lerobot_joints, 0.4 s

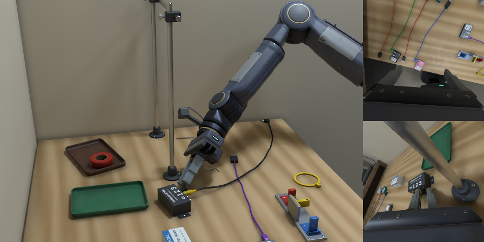R joints 44 48 34 92 44 15 -66, 638 -253 34, 69 50 -52, 11 -78 -62, 16. L joints -9 14 2 85 -20 86 13, 444 232 245, 0 0 -100, 0 -100 0, 110. Torso joints 407. Base. Camera 990 642 614, -33 -85 -41, -93 36 -1
{"right_j1.pos": 44.1, "right_j2.pos": 47.7, "right_j3.pos": 34.5, "right_j4.pos": 91.9, "right_j5.pos": 44.2, "right_j6.pos": 15.5, "right_j7.pos": -65.7, "right_grip.pos": 15, "left_j1.pos": -8.9, "left_j2.pos": 13.6, "left_j3.pos": 1.9, "left_j4.pos": 84.7, "left_j5.pos": -20.2, "left_j6.pos": 85.9, "left_j7.pos": 13.0, "left_grip.pos": 100, "t1.pos": 406.8, "forward.pos": 0.0, "left.pos": 0.0, "turn_left.pos": 0.0}

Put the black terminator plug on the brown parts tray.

{"right_j1.pos": 42.6, "right_j2.pos": 49.5, "right_j3.pos": 34.0, "right_j4.pos": 90.3, "right_j5.pos": 43.9, "right_j6.pos": 14.8, "right_j7.pos": -65.5, "right_grip.pos": 15, "left_j1.pos": -8.9, "left_j2.pos": 13.6, "left_j3.pos": 1.9, "left_j4.pos": 84.7, "left_j5.pos": -20.2, "left_j6.pos": 85.9, "left_j7.pos": 13.0, "left_grip.pos": 100, "t1.pos": 406.8, "forward.pos": 0.0, "left.pos": 0.0, "turn_left.pos": 0.0}
